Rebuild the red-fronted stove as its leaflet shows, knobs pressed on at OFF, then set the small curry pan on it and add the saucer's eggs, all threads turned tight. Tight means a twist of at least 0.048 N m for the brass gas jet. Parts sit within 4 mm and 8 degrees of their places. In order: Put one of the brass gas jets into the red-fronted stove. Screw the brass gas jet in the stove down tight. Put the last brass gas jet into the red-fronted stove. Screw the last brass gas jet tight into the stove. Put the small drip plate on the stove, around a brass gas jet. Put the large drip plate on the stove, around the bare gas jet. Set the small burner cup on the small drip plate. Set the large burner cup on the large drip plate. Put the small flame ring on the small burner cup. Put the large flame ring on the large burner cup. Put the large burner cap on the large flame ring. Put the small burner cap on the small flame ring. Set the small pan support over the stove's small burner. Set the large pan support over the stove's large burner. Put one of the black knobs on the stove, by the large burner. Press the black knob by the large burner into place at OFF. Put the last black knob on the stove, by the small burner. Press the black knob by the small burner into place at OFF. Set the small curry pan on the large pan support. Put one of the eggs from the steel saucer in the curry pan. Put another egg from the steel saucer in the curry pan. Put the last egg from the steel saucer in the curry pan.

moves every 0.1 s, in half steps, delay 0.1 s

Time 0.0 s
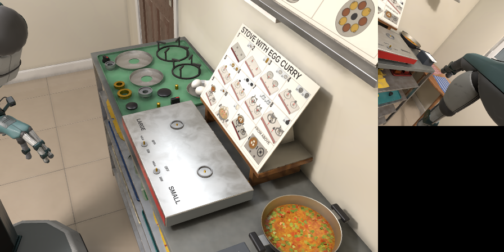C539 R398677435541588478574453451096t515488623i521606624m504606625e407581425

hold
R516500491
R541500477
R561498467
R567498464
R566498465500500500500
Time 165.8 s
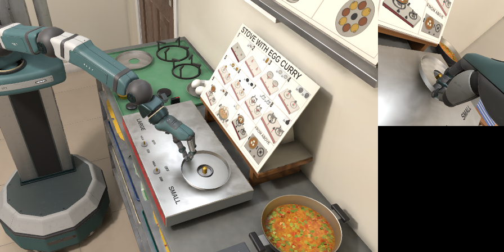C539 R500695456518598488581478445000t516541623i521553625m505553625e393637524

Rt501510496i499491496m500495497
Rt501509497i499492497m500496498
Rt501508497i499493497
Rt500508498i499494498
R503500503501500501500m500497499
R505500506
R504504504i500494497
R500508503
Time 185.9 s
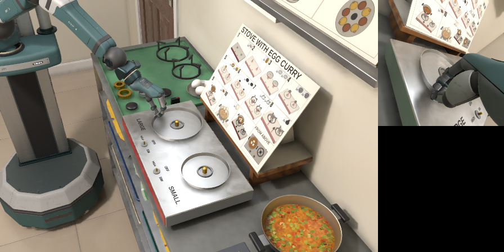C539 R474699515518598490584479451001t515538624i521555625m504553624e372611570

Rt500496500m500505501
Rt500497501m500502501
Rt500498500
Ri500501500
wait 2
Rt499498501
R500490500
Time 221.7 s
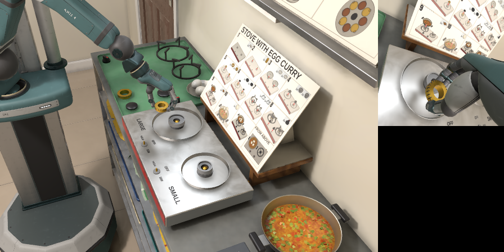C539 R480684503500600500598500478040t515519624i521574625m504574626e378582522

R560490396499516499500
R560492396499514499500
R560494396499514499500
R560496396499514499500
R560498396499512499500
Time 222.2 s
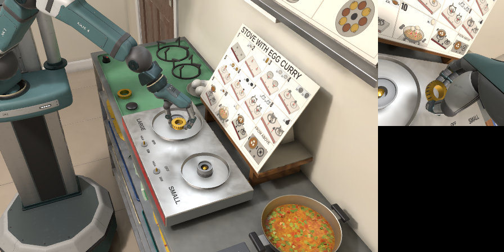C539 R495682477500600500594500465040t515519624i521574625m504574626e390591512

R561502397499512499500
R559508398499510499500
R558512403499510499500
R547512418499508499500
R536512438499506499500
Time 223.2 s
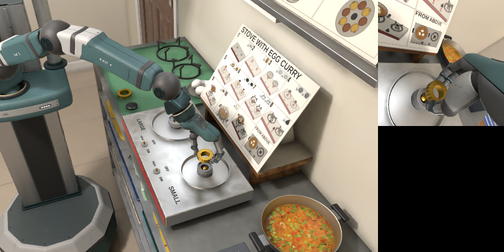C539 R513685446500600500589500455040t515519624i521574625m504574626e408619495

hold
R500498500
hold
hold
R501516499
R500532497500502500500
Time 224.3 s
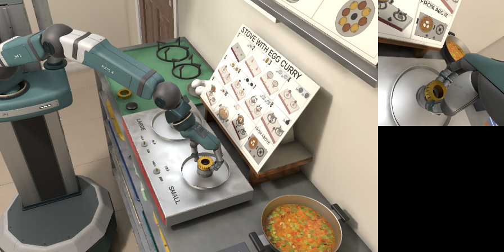C539 R514693445500600500589500454040t516519625i522574625m504573626e409621495

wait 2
Rt500507499i500496499m500497499
Rt500501500i500501500m500500501
Rt500498500i500502500m500502500
Rt500496500i500504500m500504500
Rt500493500i500507500m500508499
hold
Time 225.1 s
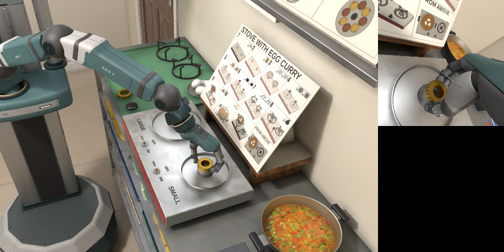C539 R514694445500600500589500454047t516515625i522577625m504577626e409622495

Rt499498500i499503500m500503500
hold
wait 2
R499478499
R497460503
R488456516
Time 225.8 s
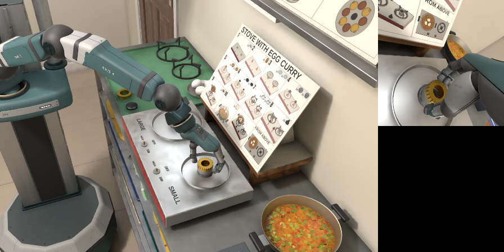C539 R514693445500600500589500454054t515512625i521582625m504581626e409621495

R476468533500498500500t500495500i500505500m500506500
R459476556500494500500t500492500i500508500m500509500
R442484576501492501500
R433492590501492501500
R431498594503490503500
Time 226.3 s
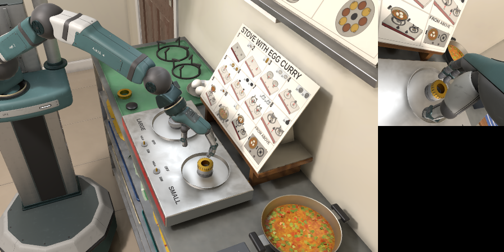C539 R506685456501600500590499457068t515506625i521588625m504589626e402606501

R431502594501490504500
R432502595501488504500
R432504595503488506500
R432506595503488506500
R434508594503488506500
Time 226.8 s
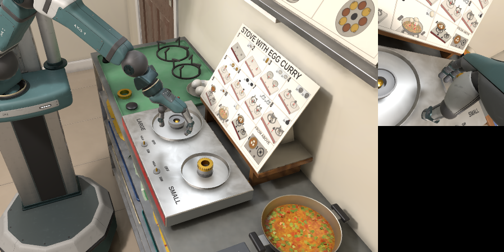C539 R490685477499600500594501465070t515504625i521589625m504590626e388590512

R432510595503486506500
R434510597503486506500
R434510597503484506500
R434512597501484507500
R434514597501482507500
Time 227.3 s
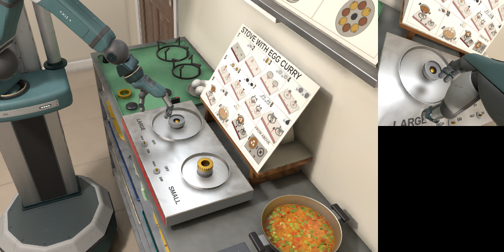C539 R471687503495600501597505477070t515504625i521589625m504590626e375581521

R434514597501482507500
R434514597501480507500
R435514598503478506500
R435516598501478504500
R434518600501476504500
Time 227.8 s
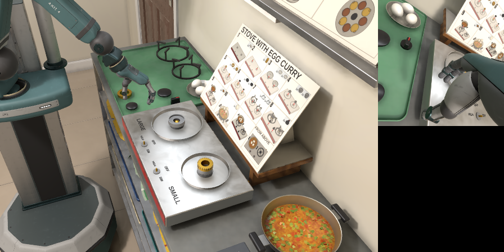C539 R454691526490600500599510494070t515504625i521589625m504590626e364577528

R434520600501474504500
R434522600501472504500
R434524600501472504500
R435526598501472504500
R438532593501472504500
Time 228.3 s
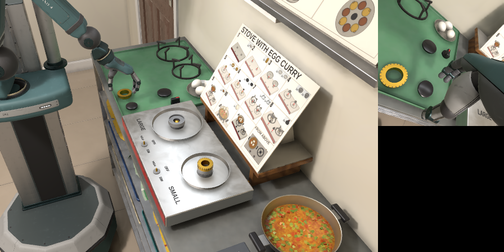C539 R437696549488599497598512517070t515504625i521589625m504590626e357575532

R452534575501476501500
R466532555501484501500
R481522533501492501500
hold
hold
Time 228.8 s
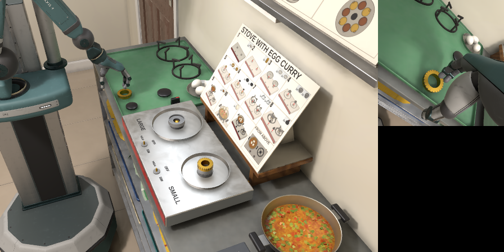C539 R426703564487599495593514534070t515504625i521589625m504590626e359576536

R498498504
R500502503
R500516503
R500530503
R499534501
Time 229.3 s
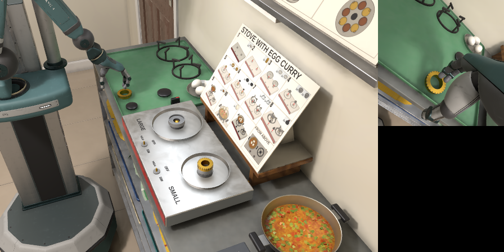C539 R426705565487599495593514534070t515504625i521589625m504590626e360576537

R500530500
R500524500
R500518500
R505508503
R512502505
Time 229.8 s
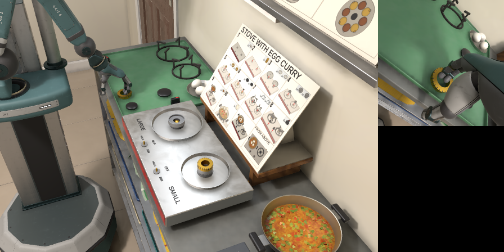C539 R426712565487599496593514534070t515504625i521589625m504590626e368579539

R517500507
R514498506
R508482503
R505464503500500497500
R519462507503500489500
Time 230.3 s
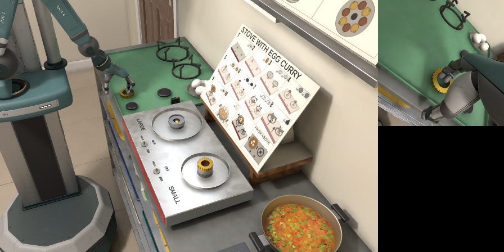C539 R429712567487599496593514534070t515504625i521589625m504590626e369579540

R535474512507500483500
R543484512507500483500
R538486512505500485500
R521492505503500489500
R507496502
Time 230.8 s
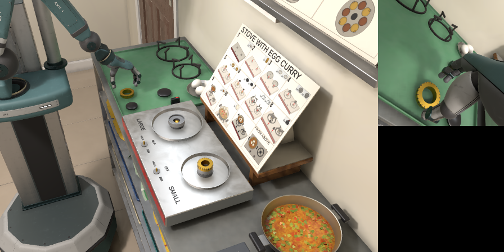C539 R438704569498600500594502534070t515504625i521589625m504590626e366578539

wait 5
R499500501
hold
hold
hold
R499518499
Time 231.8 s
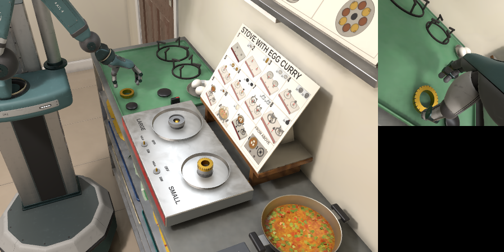C539 R438704570500600500594499535070t515504625i521589625m504590626e367578539

R499536499
R499544499t500504500i500497500m500498500
R499540499t500499500i501500500m500500499
R499530499t500504500i500497500m500498500
R500520500t500499500i500501500m500499500
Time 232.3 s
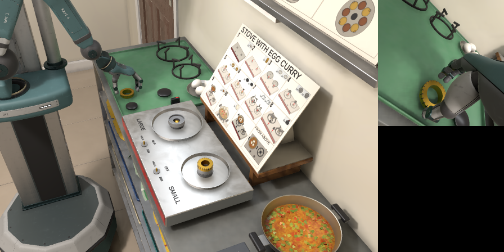C539 R438712569500600500594500534068t515506625i521588625m504589625e374581542

R500510500
Rt500499500i500501500
hold
Rt500503500i500495500m500495500
R500500500
Rt500503500i500495500m500495500
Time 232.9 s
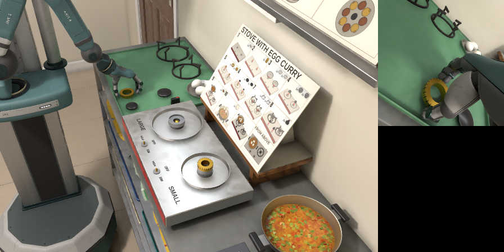C539 R438714569500600500594499534066t515506625i521587625m504587625e376583543

Rt500503500i500495500m500495500
Rt500503500i500495500m500495500
Rt500503500i500495500m500495500
Rt500498500i500495500m500495500
Rt500502500i500498500m500499500
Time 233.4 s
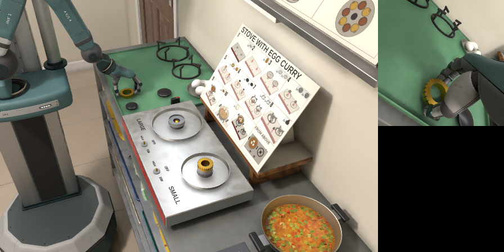C539 R438714569501600500594499534055t515509625i521580625m504579625e376583543

Rt500509499i500497499m500499499
Rt501515499i500495499m500498499
Rt501514499i500493499m500497499
Rt501514499i500490499m500494499
Rm500493499
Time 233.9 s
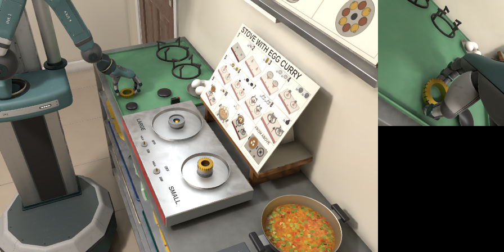C539 R438714569500600500594499534053t515511624i521579625m504579625e376583543

hold
Rm500494499
hold
R500494500
R500488500
R500476500
R500468497
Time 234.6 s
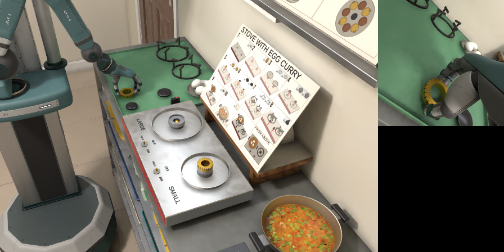C539 R438713569500600500594499534052t515510625i522578625m504578625e376582542

R509458486500504500500
R521452470500510500500
R543450449500518500500
R558452430500522500500
R564456419499524501500
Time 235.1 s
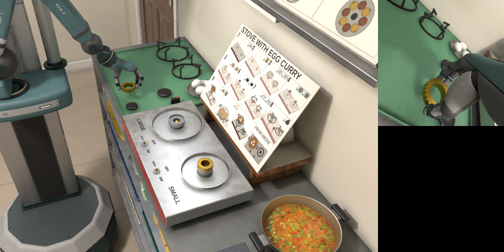C539 R443703564501600501596499528052t515510625i522578625m504578625e368578537

R566460414499524501500
R567464410500524500500
R569468409499524499500
R570470408499522499500
R570470408499520499500
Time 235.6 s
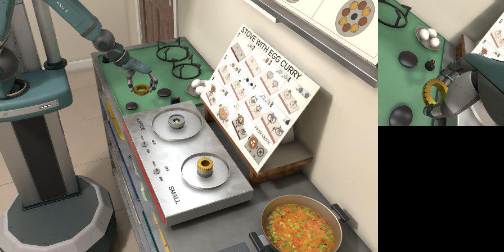C539 R459693544500600501600500507052t515510625i522578625m504578625e369578532

R569472406499520499500
R569474406500518500500
R569478406500518500500
R570480408499516499500
R567482410499516499500
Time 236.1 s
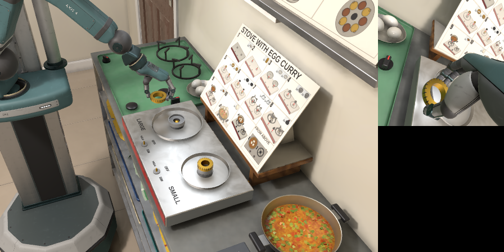C539 R477687521500600501600500490052t515510625i522578625m504578625e377582526

R563486414499514499500
R549494432499510499500
R534502451499506499500
R517504474
R506500489
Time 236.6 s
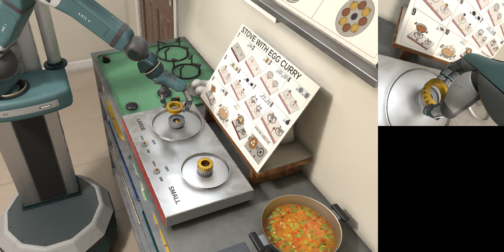C539 R491685503500600500598500480052t515510625i522578625m504578625e387588520

hold
R499498499
R499502499
R499516499500502500500
R500530497
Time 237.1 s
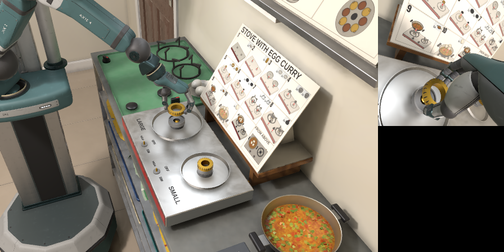C539 R492685502500600500598500480052t515510625i522578625m504578625e388588520

R500536497
R499532499
R497524500
R499518501
hold
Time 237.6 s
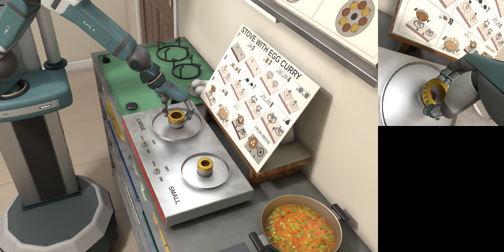C539 R491693501500600500598500479052t515510625i522578625m504578625e391591519

hold
R500500500500500500500
hold
Rt500511499i499494499m500496499
Rt500504500i500498500m500499500
Rt500499500i500501500m500501500
Rt500497500i500503500m500503500
Rt500495500i500505500m500505500
Rt500494500i500509500m500508500
Rt500498500i500507500
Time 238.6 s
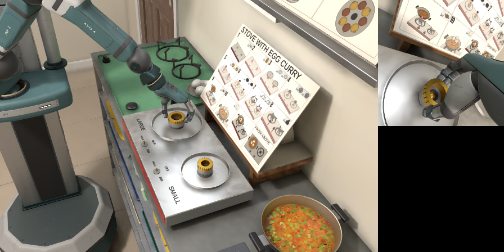C539 R492694502500600500598500479057t515508624i521580625m504580625e391591519

Rt500501500
hold
hold
R500478500t500501500
R499460501
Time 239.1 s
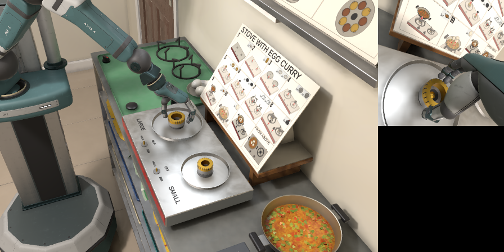C539 R492694502500600500598500479067t515505625i521588625m504587625e391591519

R497454511500498500500
R493468528500494500500t500498500i500502500m500502500
R488486556500490500500
R481502581500486500500m500502500
R478516598500482500500
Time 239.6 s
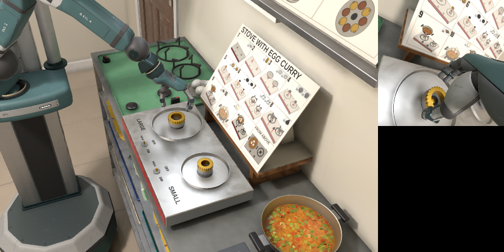C539 R490686509501600500599499484070t515504625i521589625m504589625e387587522

R476524605500480500500
R477530606500480500500
R476532605501480499500
R476534605501480499500
R476534605501480499500
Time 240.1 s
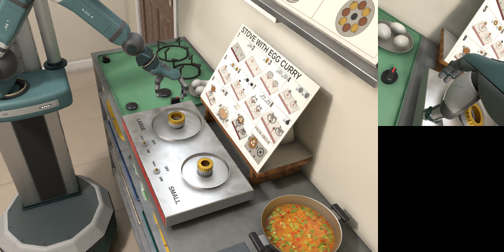C539 R484693535501600500600499501070t515504625i521589625m504590625e385586529

R477536606500480500500
R477536606501478499500
R476534605501480499500
R475532601500480500500
R480524585500484500500
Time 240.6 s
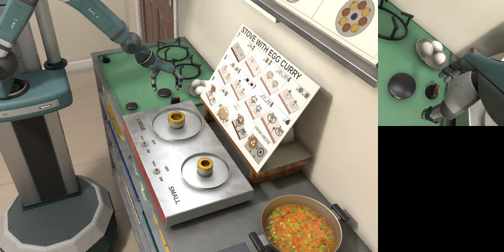C539 R478702560502600500598498519070t515504625i521589625m504590625e387588538

R485518567500488500500
R492508539501494499500
hold
R497500503500500500500
R499500501
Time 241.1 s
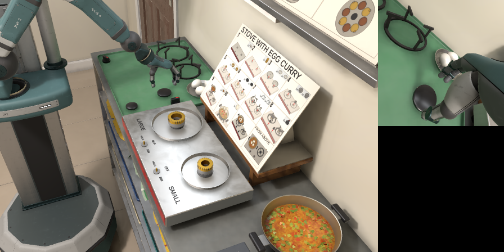C539 R476705571502600501596498527070t515504625i521589625m504590625e389590543

R499504501
R499518501
R499536501
R500542503
R501538501500500500500
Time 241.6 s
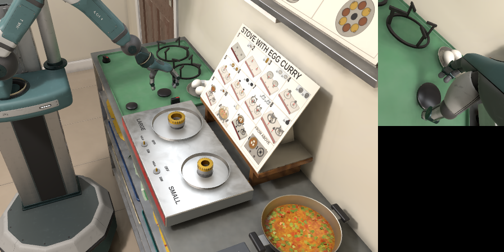C539 R476710572502600501596498527070t515504625i521589625m504590625e391591544

R500528500
R499522499
hold
hold
hold
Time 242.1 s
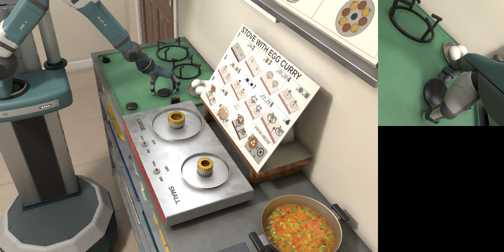C539 R476715572502600501596498527071t515504624i521589625m504590625e395595545

Rt500505500i500494500m500495500
hold
Ri500495500m500495500
R500502500t500505500i500495500m500495500
Ri500495500m500495500
Rt500505500i500495500m500495500
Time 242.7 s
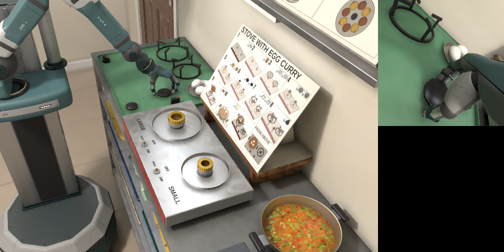C539 R476715572502600501596498527061t515507624i521583625m504583625e395595545

Rt500505500i500495500m500495500
Rt500505500i500495500m500495500
Rt500503500i500499500m500499500
Rt500507500i500498500
Rt501512499i499495499m500498499
hold
Rt501513499i500493499m500495499
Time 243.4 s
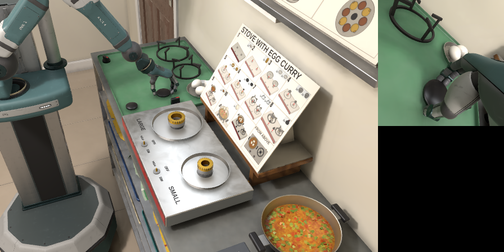C539 R476715572502600501596498527054t515509624i521578625m504579625e395595545

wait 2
R500496500
R500490500
R500478500
R500466497
R504454483500504500500
